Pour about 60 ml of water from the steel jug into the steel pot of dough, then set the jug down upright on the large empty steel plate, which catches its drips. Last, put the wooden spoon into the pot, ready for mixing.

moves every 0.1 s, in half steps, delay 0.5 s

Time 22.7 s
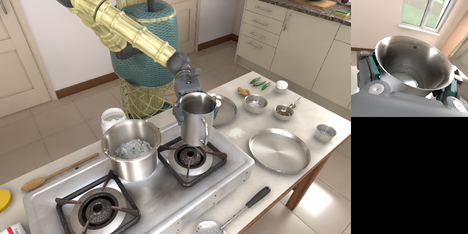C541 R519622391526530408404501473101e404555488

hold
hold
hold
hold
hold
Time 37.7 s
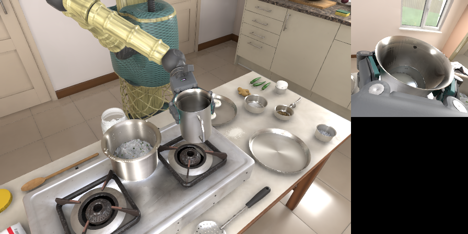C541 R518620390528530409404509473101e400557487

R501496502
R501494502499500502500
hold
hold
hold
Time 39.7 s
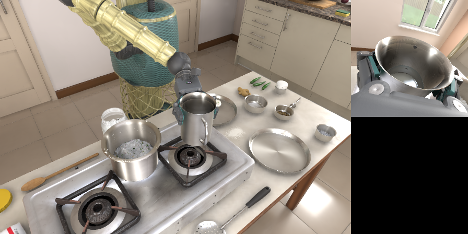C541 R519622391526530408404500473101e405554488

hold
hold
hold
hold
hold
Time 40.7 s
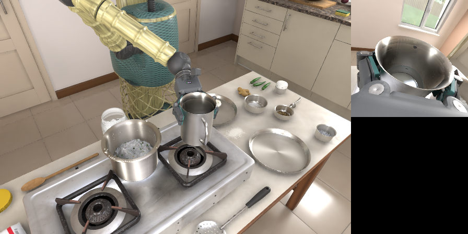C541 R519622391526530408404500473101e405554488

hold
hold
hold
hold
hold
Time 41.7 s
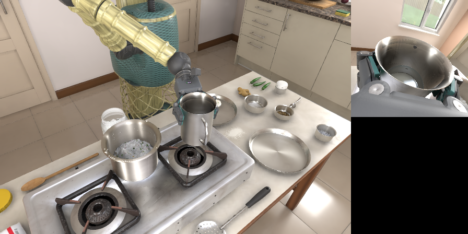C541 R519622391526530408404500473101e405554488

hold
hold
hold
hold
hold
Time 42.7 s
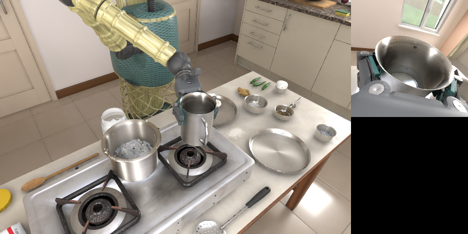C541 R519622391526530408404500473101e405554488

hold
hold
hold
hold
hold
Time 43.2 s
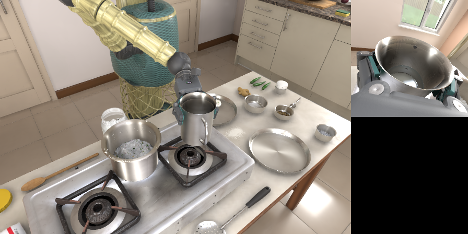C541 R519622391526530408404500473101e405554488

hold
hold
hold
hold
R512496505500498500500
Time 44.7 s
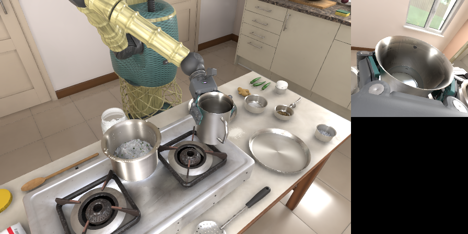C541 R539625395530531410405501468101e421554486

R600508527500492500500e579514502
R598510526500492500500e577518502
R598514526500492500500e575522503
R593520525500492500500e573524501
R587522523499492498500e571526502
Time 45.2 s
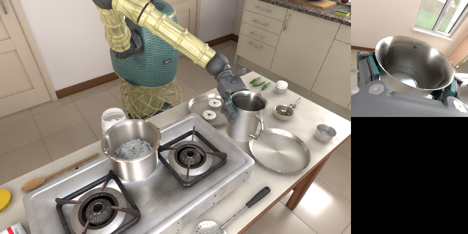C541 R564628401536530412408500462101e439556485

R578530521499492498500
R572540520500494500500
R562550517498494501500
R554554515
R542558512500496500500
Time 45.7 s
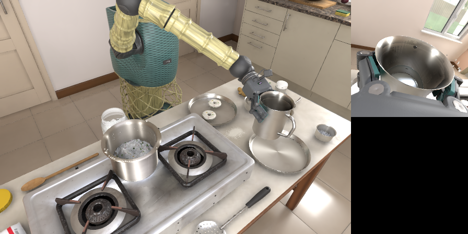C541 R593634409543530415411501455101e465563486

R534562510
R525564508e537540492
R518564506e533538493
R512554505500498500500e525534491
R507544504
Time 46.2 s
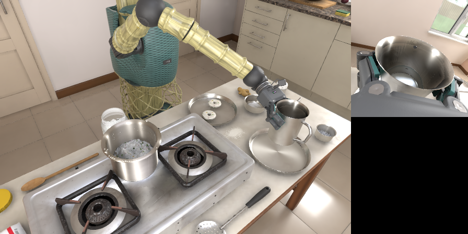C541 R609647413546530417413501451101e478572485

R503530503
R501520502
R501506502
hold
hold
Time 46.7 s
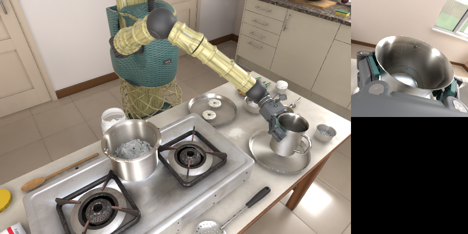C541 R616665414548530417413501450101e488584482

hold
hold
hold
R498496501
hold
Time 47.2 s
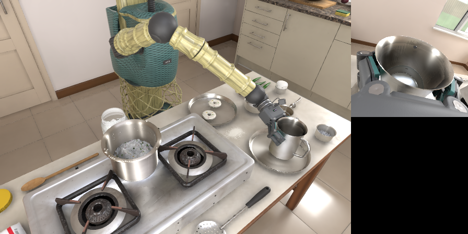C541 R616668414548530418413501450101e489586481

R498496501
R498496501
hold
hold
hold
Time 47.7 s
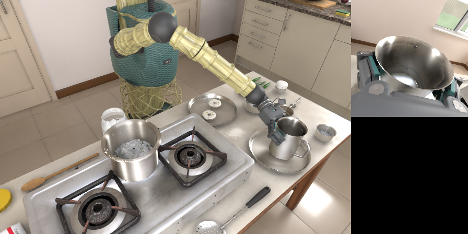C541 R616668414548530418413501450101e489586481

hold
hold
R499500502
R499504502
R501506502
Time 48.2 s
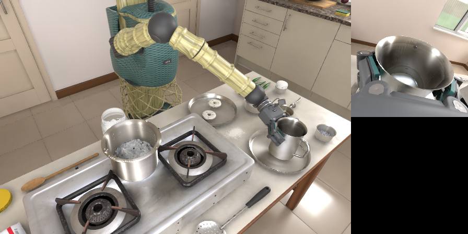C541 R616668414548530418413501450101e489586481

R501508502
R499508502
R499496502
hold
hold
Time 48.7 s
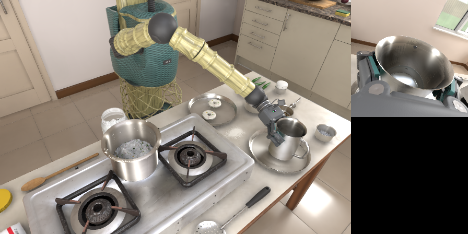C541 R616669414548530418413501450101e489587480

hold
hold
hold
hold
hold
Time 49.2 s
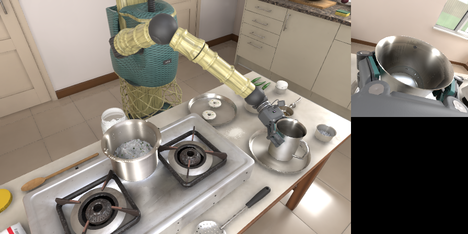C541 R616670414548530418413501450101e489587480

hold
hold
hold
hold
R500498500500500500511
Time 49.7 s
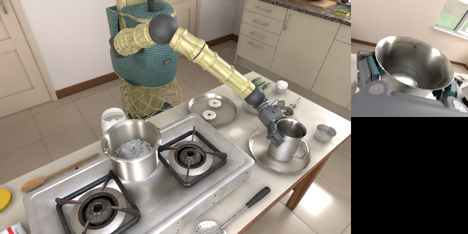C541 R616670414548530417413501450101e489588480

hold
hold
hold
hold
hold
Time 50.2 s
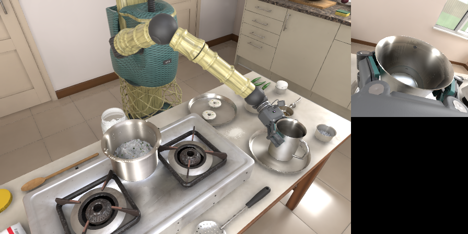C541 R616670414548530417413501450101e489588480

hold
hold
hold
R500502500
hold
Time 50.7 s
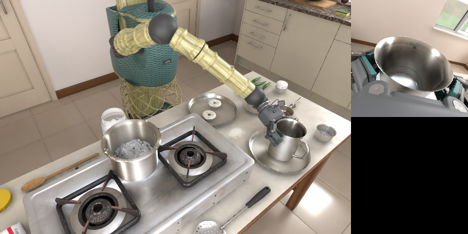C541 R616670414548530417413501450112e489588480

hold
hold
hold
hold
hold
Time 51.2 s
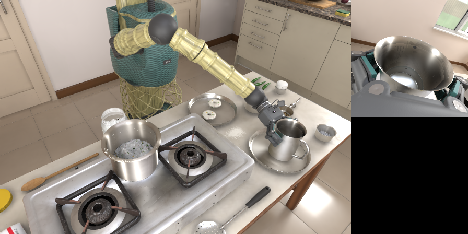C541 R616670414548530418413501450112e489588480

hold
hold
hold
hold
hold
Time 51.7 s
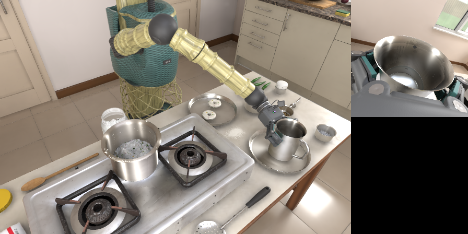C541 R616670414548530418413501450112e489588480

hold
hold
hold
hold
hold
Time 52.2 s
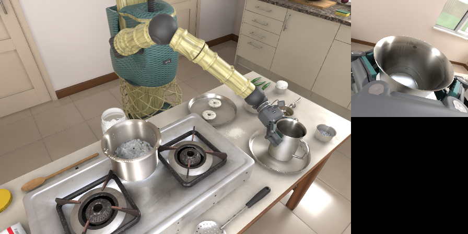C541 R616670414548530418413501450112e489588480

hold
hold
hold
hold
hold
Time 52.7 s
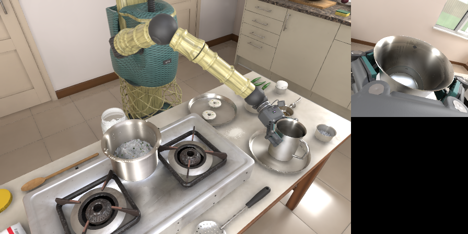C541 R616670414548530418413501450112e489588480

hold
hold
hold
hold
hold
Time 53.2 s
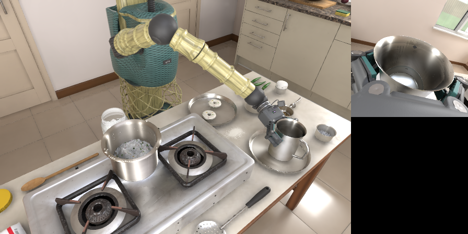C541 R616670414548530418413501450112e489588480

hold
hold
hold
hold
hold
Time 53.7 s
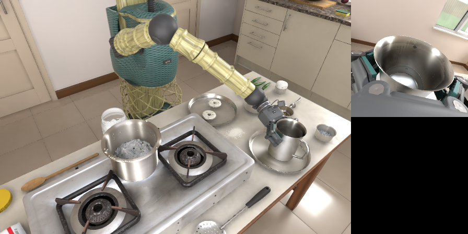C541 R616670414548530418413501450112e489588480

hold
hold
hold
hold
hold
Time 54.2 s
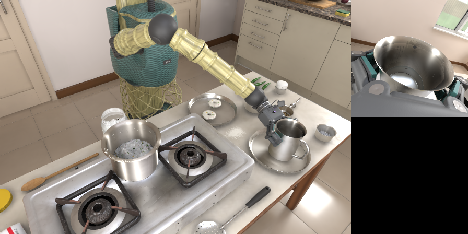C541 R616670414548530418413501450112e489588480

hold
hold
hold
hold
hold
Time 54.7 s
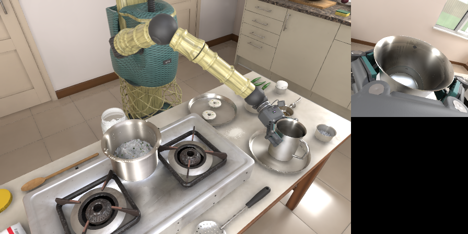C541 R616670414548530418413501450112e489588480

hold
hold
hold
hold
hold
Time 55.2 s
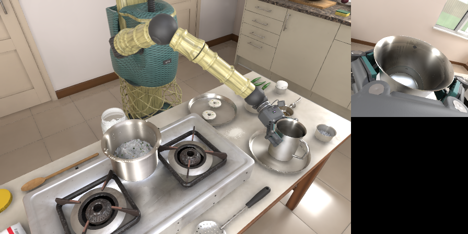C541 R616670414548530418413501450112e489588480

hold
hold
hold
hold
hold
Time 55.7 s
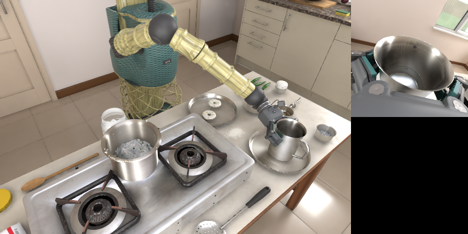C541 R616670414548530418413501450112e489588480

hold
hold
hold
hold
hold
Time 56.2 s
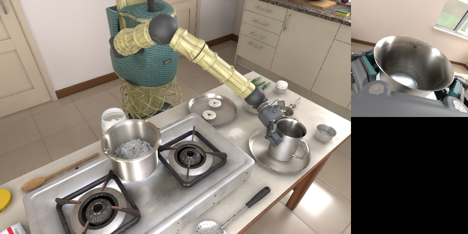C541 R616670414548530418413501450112e489588480

hold
hold
R496496509
R491492519
R482486532
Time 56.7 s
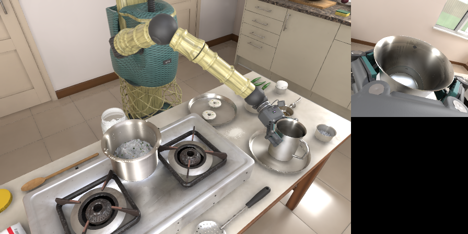C541 R616670414548530418413501450112e489588480

R473482540
R463474549500502500500
R454466553502504501500e470448518
R444456546504508501500e460440521
R437448535506510498500e449440518
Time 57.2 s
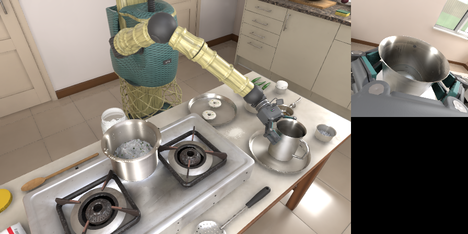C541 R614669417548530417413501450112e488586480

R429440521510514497500
R423436512512516499500
R419432507512518499500
R418430501510518499500
R417432497510518499500
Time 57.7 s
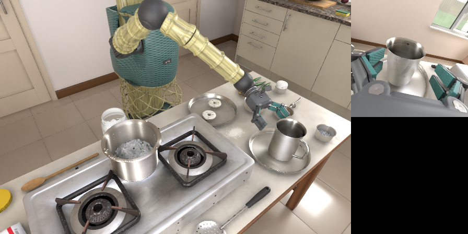C541 R600659430544532416411502454112e477571484

R415434498512520497500
R412436496514520496500e423458522
R410440495514520498496
R407446493512520499500
R404454490512520499496
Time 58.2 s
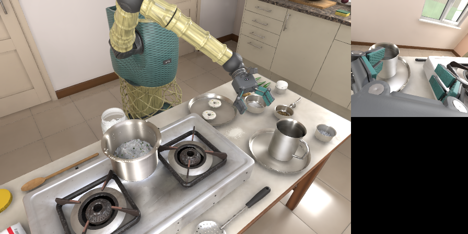C541 R578641431532540414405508469112e457557488

R399462487512520499500
R397466488514522498496
R396472484514522498500
R396480482512520497495
R395488480512520497500
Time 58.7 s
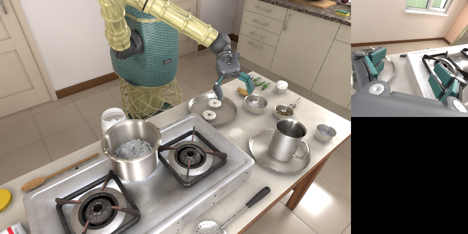C541 R553626430518549415402513487106e435548493

R395494478514522498495
R395498478514520498500
R395502478512520499495
R392504477512520499500
R394504476512520499495
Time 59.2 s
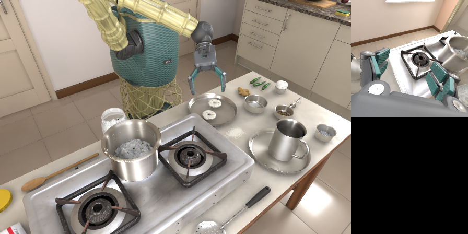C541 R528620426506557418401516504096e416547494

R396504476512520499500
R395506478512520499495
R397506478512520499500e421548492
R397506478512520499496e409584468
R394508474512520499500e403610455
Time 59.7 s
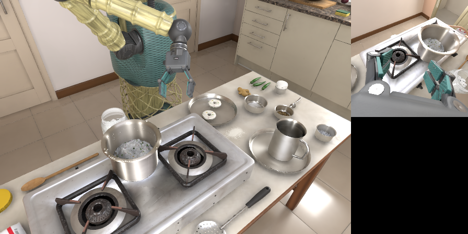C541 R496621419492567427405517526081e389553495

R394508474512520499495e408620456
R394506476512520499500e420618465
R394506476512520499495e432594485
R394508476510520499500
R397508478510520499495
